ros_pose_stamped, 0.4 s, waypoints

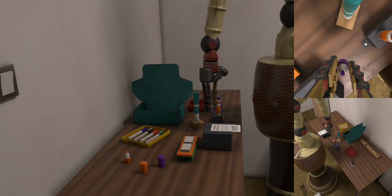R 393 121 122, 1 0 -100, -68 -74 -1, 21. Base. Camera 354 1453 531, 23 -94 -26, -97 -22 -7
pose: {position: {x: 0.3930, y: 0.1215, z: 0.1223}, orientation: {x: -0.932, y: 0.363, z: -0.002, w: 0.003}}
gripper: {position: 0.0214}
base: {forward: 0.0000, left: 0.0000, turn_left: 0.000}

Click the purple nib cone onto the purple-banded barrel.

pose: {position: {x: 0.3818, y: 0.0598, z: 0.1640}, orientation: {x: -0.975, y: 0.224, z: -0.004, w: 0.001}}
gripper: {position: 0.0086}
base: {forward: 0.0002, left: 0.0000, turn_left: 0.000}
